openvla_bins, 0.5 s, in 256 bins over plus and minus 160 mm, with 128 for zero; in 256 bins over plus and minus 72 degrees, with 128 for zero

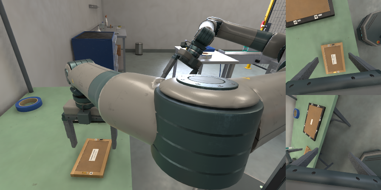R 141 -48 750, -52 82 24, 78 33 54, 128. L -169 170 534, -3 88 48, 100 4 -1, 128. Camera 460, 3 -87 -48

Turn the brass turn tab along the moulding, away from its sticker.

128 128 128 128 128 128 255 130 80 101 128 128 128 255
